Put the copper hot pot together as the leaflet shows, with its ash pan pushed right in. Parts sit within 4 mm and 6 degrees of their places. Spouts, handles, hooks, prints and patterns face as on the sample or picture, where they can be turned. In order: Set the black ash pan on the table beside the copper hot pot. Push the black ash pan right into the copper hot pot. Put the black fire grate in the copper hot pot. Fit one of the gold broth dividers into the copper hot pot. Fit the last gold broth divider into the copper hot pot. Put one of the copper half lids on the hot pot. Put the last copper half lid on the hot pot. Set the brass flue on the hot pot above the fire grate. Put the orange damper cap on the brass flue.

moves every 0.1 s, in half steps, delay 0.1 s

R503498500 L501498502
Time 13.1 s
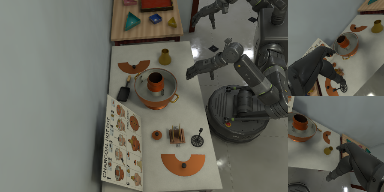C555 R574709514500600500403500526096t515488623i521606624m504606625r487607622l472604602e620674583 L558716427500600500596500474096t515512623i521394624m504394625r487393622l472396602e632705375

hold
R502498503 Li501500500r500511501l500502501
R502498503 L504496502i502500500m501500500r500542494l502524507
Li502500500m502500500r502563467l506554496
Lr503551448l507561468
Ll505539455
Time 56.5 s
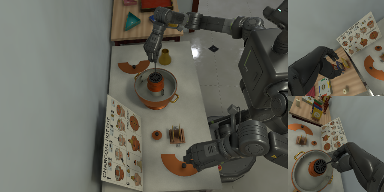C555 R502713455497600497449496414007t515534624i524556625m506555626r490543556l478542551e561707523 L536684312500600501600500503036t515479624i524428626m506427625r490460565l479461559e632659288

R502564503
R501582502
R501588502
R501580502e522532511
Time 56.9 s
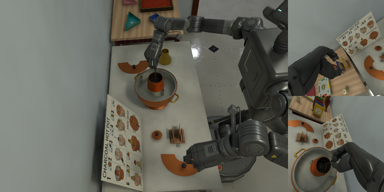C555 R502729455497600497449496414007t515534624i524556625m506555626r490543556l478542551e565715525 L536684312500600501600500503036t515479624i524428626m506427625r490460565l479461559e632659288

R502564503500500500500
R502546503
R501530502
R501522502
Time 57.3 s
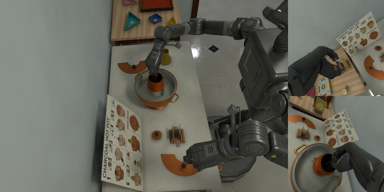C555 R502740455497600498449496414007t515534624i524556625m506555626r490543556l478542551e568719526 L536684312500600501600500503036t515479624i524428626m506427625r490460565l479461559e632659288

R501518502
R501516502
R501512502t502512497
hold
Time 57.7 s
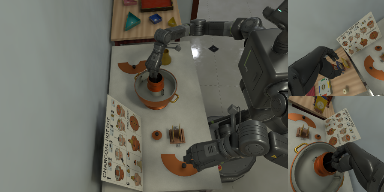C555 R502744455497600497449496414007t515534624i524556625m506555626r490543556l478542551e569721526 L536684312500600501600500503036t515479624i524428626m506427625r490460565l479461559e632659288

R501500502
hold
hold
R501498502t501506499i499496499m500497499
R501496502t500499500i500499500m500499500
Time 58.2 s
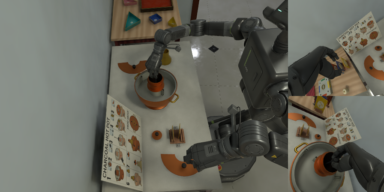C555 R502744455497600498449496414008t515533625i524556626m506555626r490543556l478542551e569721526 L536684312500600501600500503036t515479624i524428626m506427625r490460565l479461559e632659288

Ri500501500m500501500
Rt500499500i500502500m500502500
Rt500499500i500502500m500503500
Rt500498500i500503500m500503500
Rt500492499i500509499m500510499r500498503l501498503
R500496503i499510499m500510499r500497504l500499503
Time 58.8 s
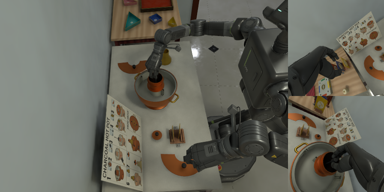C555 R502744455497600497449496414017t515529625i525561626m506561626r490543557l478542551e569720526 L536684312500600501600500503036t515479624i524428626m506427625r490460565l479461559e631659288

R500488503t500496500r500498507l500499503
R501478502l501497504
R502470499r500499503l501498504
R505470496500502500500t500504500i500499500m501498500r500500504l501499505
